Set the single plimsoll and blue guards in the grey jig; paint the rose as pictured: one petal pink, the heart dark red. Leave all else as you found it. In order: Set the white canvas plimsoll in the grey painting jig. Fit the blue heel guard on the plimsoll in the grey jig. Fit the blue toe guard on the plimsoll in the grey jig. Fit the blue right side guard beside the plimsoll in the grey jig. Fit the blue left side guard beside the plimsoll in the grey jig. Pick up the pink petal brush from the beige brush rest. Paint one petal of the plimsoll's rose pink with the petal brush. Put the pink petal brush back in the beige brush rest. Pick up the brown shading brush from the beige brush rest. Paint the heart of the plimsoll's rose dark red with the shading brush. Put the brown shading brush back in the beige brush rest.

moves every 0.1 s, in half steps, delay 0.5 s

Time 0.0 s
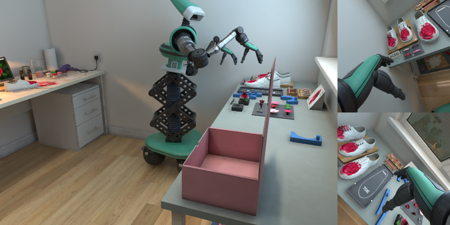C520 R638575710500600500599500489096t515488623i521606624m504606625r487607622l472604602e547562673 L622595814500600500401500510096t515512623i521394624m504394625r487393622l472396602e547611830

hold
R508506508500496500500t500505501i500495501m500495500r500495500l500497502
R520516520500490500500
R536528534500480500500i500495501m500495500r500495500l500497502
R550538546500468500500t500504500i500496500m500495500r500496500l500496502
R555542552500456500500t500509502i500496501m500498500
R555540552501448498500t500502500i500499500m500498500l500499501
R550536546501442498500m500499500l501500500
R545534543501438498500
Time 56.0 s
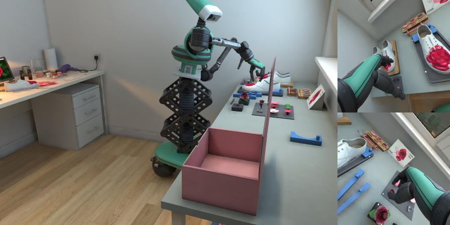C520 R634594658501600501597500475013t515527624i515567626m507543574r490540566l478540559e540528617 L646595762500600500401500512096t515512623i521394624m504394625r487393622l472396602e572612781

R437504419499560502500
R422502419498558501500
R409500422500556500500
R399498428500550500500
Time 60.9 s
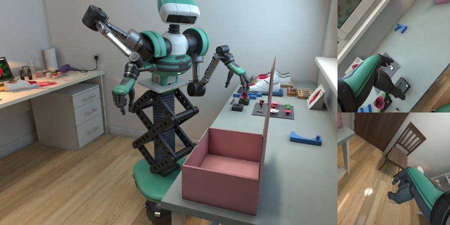C520 R450593519500600500447500415013t515527624i515567626m507543574r490540566l478540559e409501592 L590595612500600500427500568096t515512623i521394624m504394625r487393622l472396602e542612671

B526448444
B523455451
B519464460
B515474471
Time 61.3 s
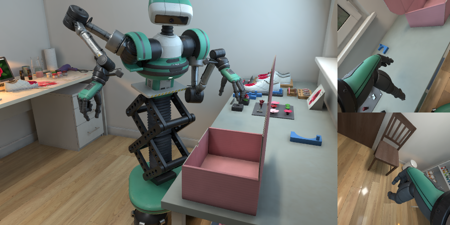C520 R416593504500600500433500426013t515527624i515567626m507543574r490540566l479540559e389501582 L570595569500600500441500580096t515512623i521394624m504394625r487393622l472396602e534612636

B509485482
B504494493
hold
hold
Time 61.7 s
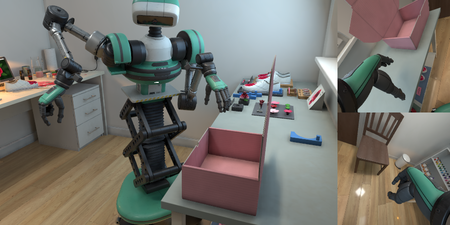C520 R382593495501600500421500438013t515527624i515567626m507543574r490540566l478540559e370501578 L546595534500600501455499589096t515512623i521394624m504394625r487393622l472396602e522612606

hold
hold
hold
hold
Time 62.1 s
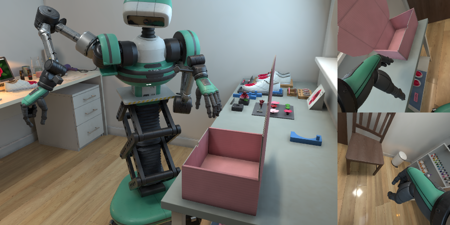C520 R370594493501600500418501443013t515527624i515567626m507543574r490540566l478540559e363501577 L536595522500600501460499592096t515512623i521394624m504394625r487393622l472396602e516612596

hold
hold
Li499500500m500510500r500504501
Li497500500m500534493r500524499l501512505
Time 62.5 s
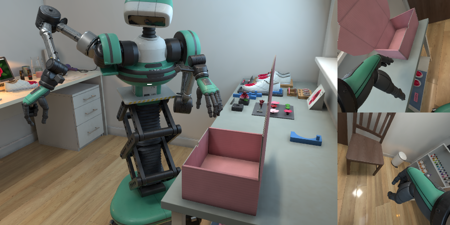C520 R371593494500600500418500443013t515527624i515567626m507543574r490540566l478540559e363501577 L536595523500600500460500592096t515512623i521394624m504394625r487393622l472396602e516612596

Li495500500m501555471r501558481l504543504
Li495500500m502550457r502560455l507563481
Lm502529461r503540449l506551455
Lm501509478l503523457
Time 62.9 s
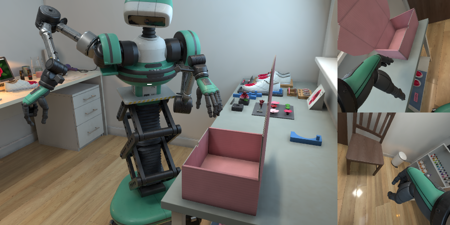C520 R371593494500600500418500443013t515527624i515567626m507543574r490540566l478540559e363501577 L536595523500600500460500592096t515512623i521394624m504394625r487393622l472396602e516612596

hold
Lm500500494l500500494
Lr500499496l500500496
hold
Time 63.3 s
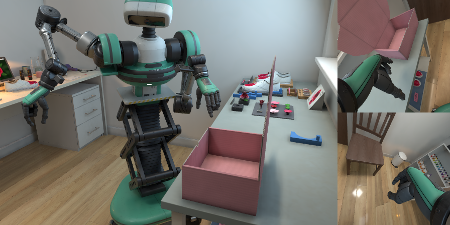C520 R371593494500600500418500443013t515527624i515567626m507543574r490540566l478540559e363501577 L536595523500600500460500592076t515512623i517395624m505447600r488448604l476438606e516612596

Lr500500498l501500498
Lr500500499
hold
hold
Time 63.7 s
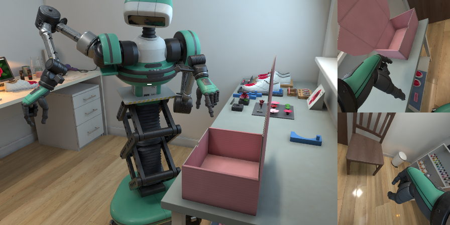C520 R371593494500600500418500443013t515527624i515567626m507543574r490540566l478540559e363501577 L536595523500600500460500592072t515512623i515395624m506456577r490461569l479461563e516612596

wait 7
L517502498t500498501i500506502e521502499
L536504497t500493502i500513502e545504502
L556508498t500488501i500516501e567504503
L571510498t500487501i500512500e580504509
L587512498500498500500t500490500i500510500e593500516
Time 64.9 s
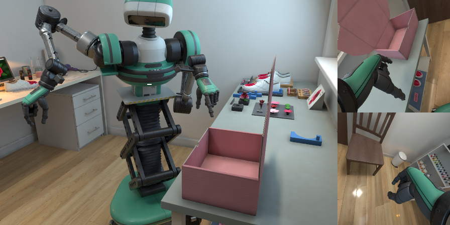C520 R371593494500600500418500443013t515527624i515567626m507543574r490540566l478540559e363501577 L536595523500600500460500592072t515512623i515395624m506456574r490460566l479461560e516612596

L600512497500494500500i500511500e603492525
L606514497500488500500i500512500e605484532
L608514498500484500500t500499498i500511500e585482529
L610514498498482499500t500493499i500512500e554486516
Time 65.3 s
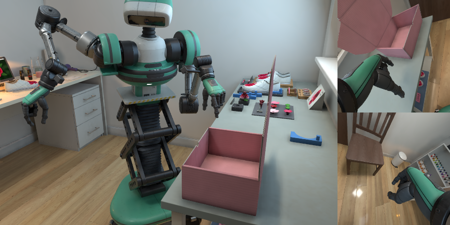C520 R371593494500600500418500443013t515527624i515567626m507543574r490540566l478540559e363501577 L545597523500600501460499592057t515505624i515409626m506456574r490460566l479461560e524612597

L611512496498478499500t500490500i500511500e532488504
L609512494498474499500t500489500i500506500
L609512494501468498500t500489500i500504500
L607514493501466498500t500489500
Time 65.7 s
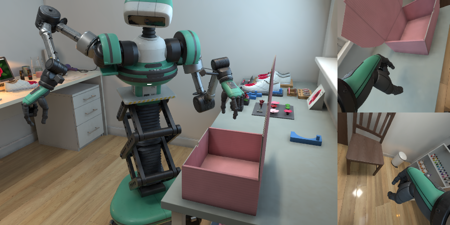C520 R371593494500600500418500443013t515527624i515567626m507543574r490540566l478540559e363501577 L566599522500600501455499589042t515496625i515422626m506456574r490460566l479461560e545611601

L608514489501464498500t500489500
L609512487499466498500t500498500i500505499l500500499
L609512485499466498500t501488497i502515495m500500498r500500498l500499498
L608512483501470498500t500496500i499500500m500500501r499500500l500499500
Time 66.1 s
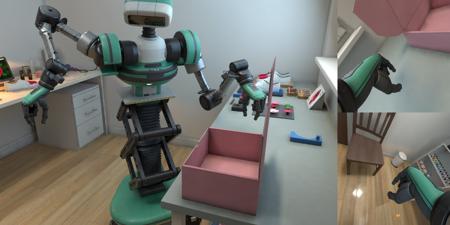C520 R371593494500600500418500443013t515527624i515567626m507543574r490540566l478540559e363501577 L589602521499600500441499580026t515486625i515433626m506456574r490460566l479461560e554608603

L607512479501474498500t500493499i500503499m500501500l500499500
L603512478501478498500t501487496i501508497m500500498r500499498l500500498
L597512476499482498500t500501500i500497500m500500501r500500501l500501500
L583512476499488498500i499492502m500500501
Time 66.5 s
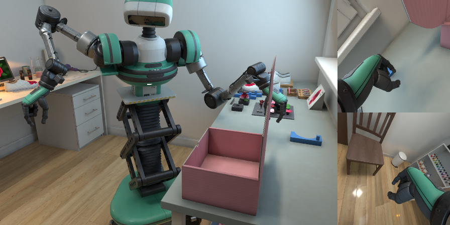C520 R371593494500600500418500443013t515527624i515567626m507543574r490540566l478540559e363501577 L612605519499600500423499563015t515476625i516437625m506456574r490460566l479461560e560604598

L566512478501492496500t499508503m500500502r500500502
L546512481501496496500
L529514485501498498500
L515510491501498498500
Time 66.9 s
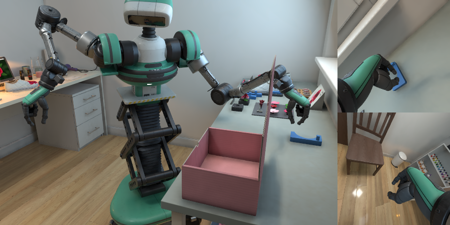C520 R371593494500600500418500443013t515527624i515567626m507543574r490540566l478540559e363501577 L635607516499600500412499548000t516464622i517446622m506457573r490459564l479460558e568596590

hold
hold
hold
hold
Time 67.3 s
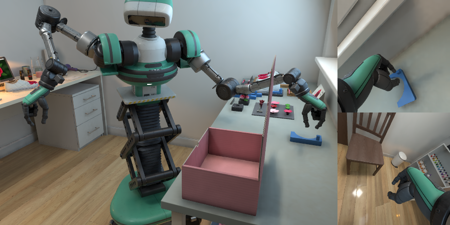C520 R371593494500600500418500443013t515527624i515567626m507543574r490540566l478540559e363501577 L648610512499600500410499543010t515471624i515436625m506457575r490460566l479461559e573588584

L509510498
L521522497
L526534496
L524540496
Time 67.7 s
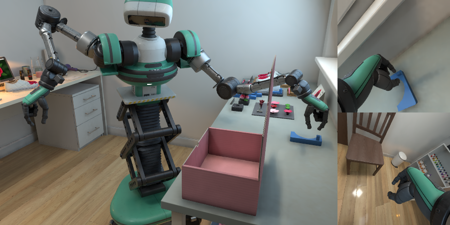C520 R371593494500600500418500443013t515527624i515567626m507543574r490540566l478540559e363501577 L649611511500600500410500543010t515471625i515436625m506457575r490460566l479461559e573587582

L515538498
L506530500
L500516500
hold
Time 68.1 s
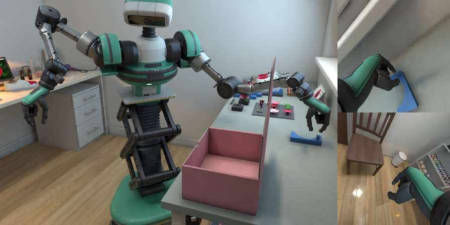C520 R371593494500600500418500443013t515527624i515567626m507543574r490540566l478540559e363501577 L652614511500600500410500543010t515471625i515436625m506457575r490460566l479461559e574586582

hold
Lt500496500i500502500
Lt500494500i500504500
Lt500494500i500505500
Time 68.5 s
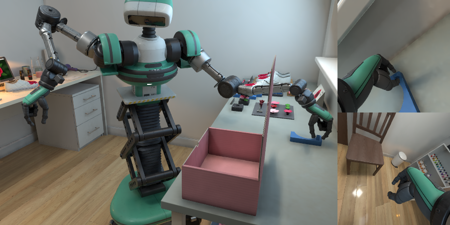C520 R371593494500600500418500443013t515527624i515567626m507543574r490540566l478540559e363501577 L655622510500600500410500543010t515471625i515436625m506457575r490460566l479461559e574585581

Lt500495500i500505500
Lt500495500i501505500
Lt500498500i500502500
Lt501489496i502510496m500500498r500500499l500499499
Lt502479491i503520491m500500497r500500497l501499498
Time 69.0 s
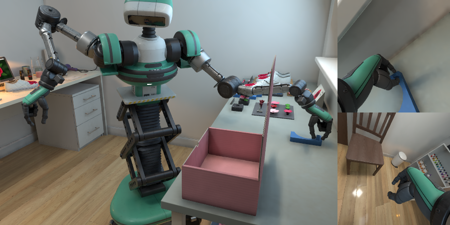C520 R371593494500600500418500443013t515527624i515567626m507543574r490540566l478540559e363501577 L654622510500600500410500543007t515469625i515437625m506457575r490460566l479461559e574585581

Lt503472487i505527487m500500497l501499497
Lm500500497r500500497e514498516
L500498500498502499500m500500497r500500497l501500498e528492528
Lm500500497r500500497l500500498e533486533
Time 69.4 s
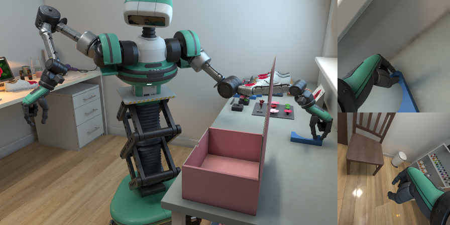C520 R371593494500600500418500443013t515527624i515567626m507543574r490540566l478540559e363501577 L654622510500600500410500543001t515465625i516441626m506457575r490460566l479461559e574585581

L500498500m500500497r500500497l500500498e532480529
Le530476527
Lm500500497r500499497l500499498e531474525
Le529472522
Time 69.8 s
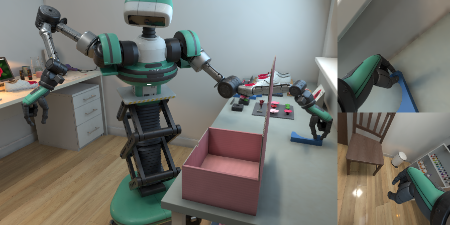C520 R371593494500600500418500443013t515527624i515567626m507543574r490540566l478540559e363501577 L654622510500600500410500543000t515463624i516442625m506456571r490460563l479460557e575585583

Lm500500497r500499497l500499498e528472520
L500500500e526468517
Lm500499497r500499498l500499498e523468514
Le520468511
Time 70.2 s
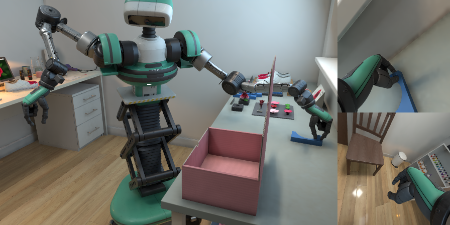C520 R371593494500600500418500443013t515527624i515567626m507543574r490540566l479540559e363501577 L655622510501600500410501543000t515463624i516442625m506456568r490460560l479460554e582581589

Le520466509
Le519466507
Le515468504
L500500500502500501500e512468503
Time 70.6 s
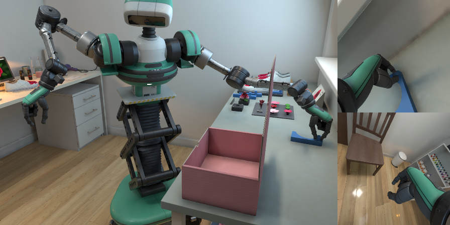C520 R371593494500600500418500443013t515527624i515567626m507543574r490540566l478540559e363501577 L655622510501600500410501543000t515463624i516442625m506456565r490459557l478459552e587575594

Le510468501
L500492500e510470503
L499472502
L488454507
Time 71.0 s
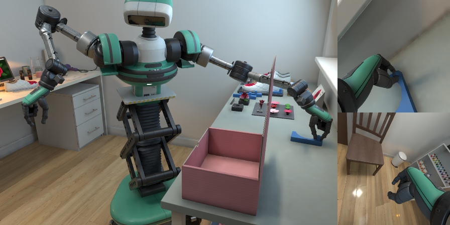C520 R371593494500600500418500443013t515527624i515567626m507543574r490540566l478540559e363501577 L655622510501600499410501543000t515463624i516442625m506455563r490458556l478458551e591568596

L461442521
L437440533
L423440542t504474488r499499500
L418442545
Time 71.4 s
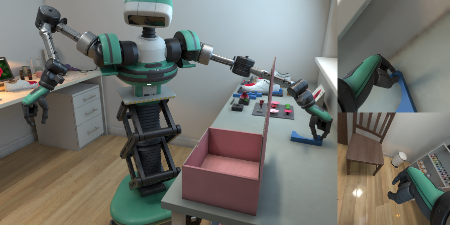C520 R371593494500600500418500443013t515527624i515567626m507543574r490540566l478540559e363501577 L655621510500600500410500543000t515463624i516442625m506455563r490458556l478458551e594561596

L416442544
L414444544
L414444545
L415442546
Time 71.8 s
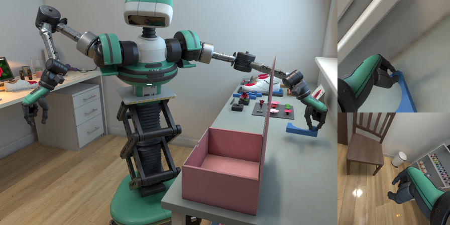C520 R371593494500600500418500443013t515527624i515567626m507543574r490540566l478540559e363501577 L648611514501600500410501543000t515463624i516442625m506455563r490458556l478458551e597557605

L415440546
L415440546
L416440544
L418440545
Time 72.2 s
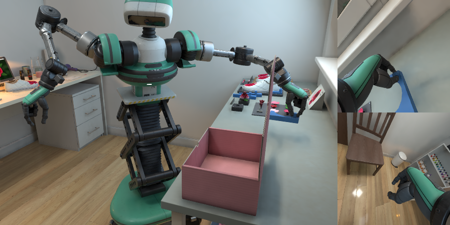C520 R371593494500600500418500443013t515527624i515567626m507543574r490540566l478540559e363501577 L630599523501600499410501543000t515463624i516442625m506455563r490457556l478458551e598551619

L418440545
L418438545
L418438545
L420442543
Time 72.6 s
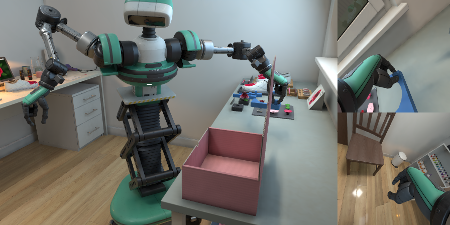C520 R371593494500600500418500443013t515527624i515567626m507543574r490540566l478540559e363501577 L612587532501600499410501543000t515463624i516442625m506455563r490457556l478458551e598546628

L428446539
L440454530e507492481
L457466522
L471476515
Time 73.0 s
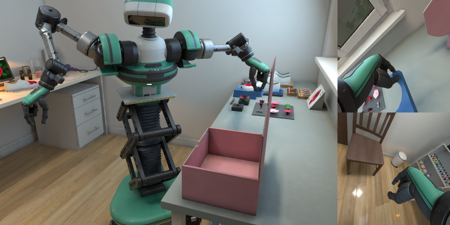C520 R371593494500600500418500443013t515527624i515567626m507543574r490540566l478540559e363501577 L595574541501600499410501543000t515463624i516442625m506455563r490457556l478458551e597542633

Lt505474488
L496496501500500500500
hold
hold
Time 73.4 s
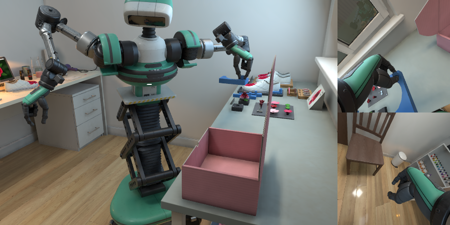C520 R371593494500600500418500443013t515527624i515567626m507543574r490540566l478540559e363501577 L579564549500600500410501543000t515463624i516442625m506455563r490457556l478458551e597540632

L484502490500506500500
L467508477500514500500
L449514460500524500500
L437516448500534500500
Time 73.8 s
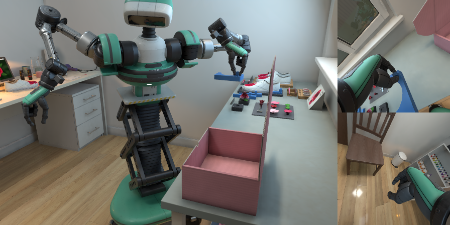C520 R371593494500600500418500443013t515527624i515567626m507543574r490540566l478540559e363501577 L576561551500600500410500543000t516463624i516442625m506455563r490457556l478458551e598540630

L432516443500544500500
L434514445500550500500
L438514453498554499500e498510467
L444514460498554499500e499506481
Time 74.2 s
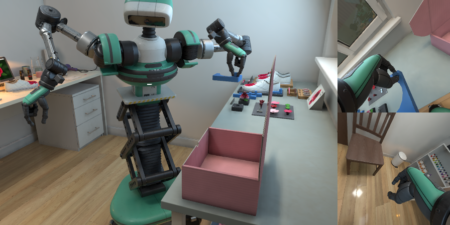C520 R371593494500600500418500443013t515527624i515567626m507543574r490540566l478540559e363501577 L572562549501600500412501547000t516463624i516442625m506455563r490457556l478458551e598541626

L451512466498556499500
L454512471498556499500
L455512474498556499500
L456514478498554501500
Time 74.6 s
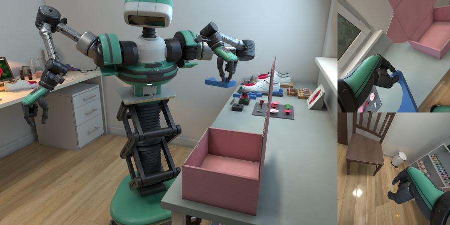C520 R371593494500600500418500443013t515527624i515567626m507543574r490540566l478540559e363501577 L559565538501600500430501571000t516463624i516442625m506455563r490457556l478458551e599545612

L459514481498554501500
L461512482498556499500
L459512483498556499500
L459514483498554501500
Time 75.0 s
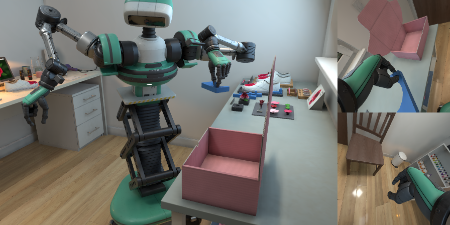C520 R371593494500600500418500443013t515527624i515567626m507543574r490540566l478540559e363501577 L548568530502600499463502593000t516463624i516442625m506455563r490457556l478458551e599546608

L460514485498554501500e495510486
L458514485498554501500e495510480
L456514486498554501500
L456518486499554502500
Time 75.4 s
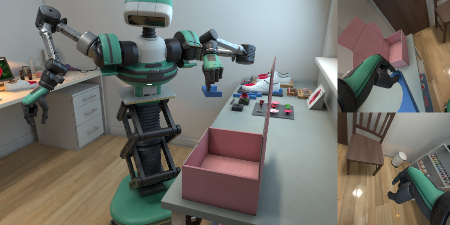C520 R371593494500600500418500443013t515527624i515567626m507543574r490540566l479540559e363501577 L539571525501600497502503600000t516463624i516442625m506455563r490457556l478458551e598549607

L454518486500556500500
L450518485498556499500
L446522486498554501500
L440524486498554501500
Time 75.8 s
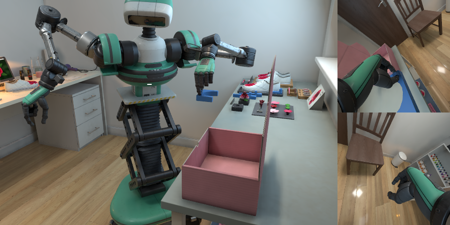C520 R371593494500600500418500443013t515527624i515567626m507543574r490540566l478540559e363501577 L530574522500600496541504591000t516463624i516442625m506455563r490457556l478458551e597552603

L430526484498554501500
L422530482499552502500
L421532479500544500500e450518429
L427528479498536499500e453512436
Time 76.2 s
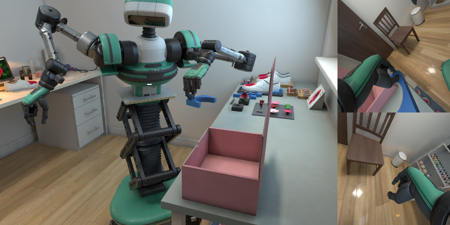C520 R371593494500600500418500443013t515527624i515567626m507543574r490540566l478540559e363501577 L520578518498600496573505568000t517463624i516442625m506455563r490457556l478458551e594557594

L442520483498524501500
L460514487499516502500
L481504493
L495500497
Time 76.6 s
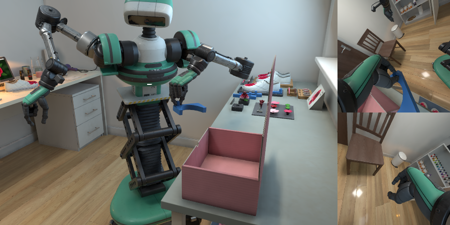C520 R371593494500600500418500443013t515527624i515567626m507543574r490540566l478540559e363501577 L506584515495600496594506535000t517463624i516442625m506455563r490457556l478458551e587562580

hold
hold
hold
B498504504
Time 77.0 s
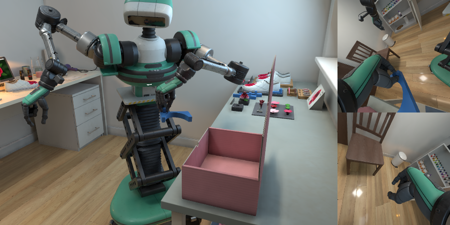C520 R371593494500600500418500443013t515527624i515567626m507543574r490540566l478540559e363501577 L493589511494600497599507515000t517463624i516442625m506455563r490457556l478458551e578565569

B495511512
B491519521
B487526529
B483533536
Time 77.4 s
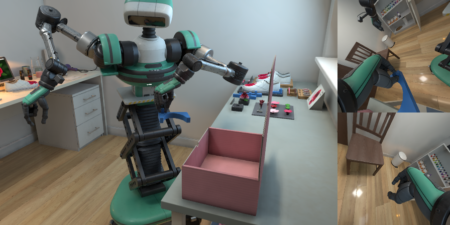C520 R371593494500600500418500443013t515527624i515567626m507543574r490540566l478540559e363501577 L492589510493600497599507514000t517463624i516442625m506455563r490457556l478458551e577565568

B480539543
B478544548
B476547552
B474549555
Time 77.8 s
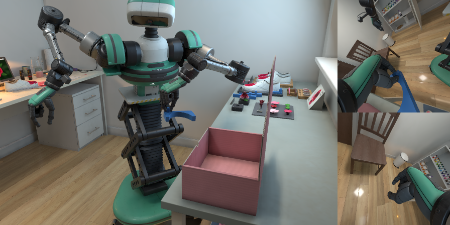C520 R379594494501600500420500440013t515527624i515567626m507543574r490540566l478540559e367501577 L500589516494600497598507519000t517463624i516442625m506455563r490457556l478458551e581565575

Lt503475489 B473550557
B473550557
B474549555
B476547552
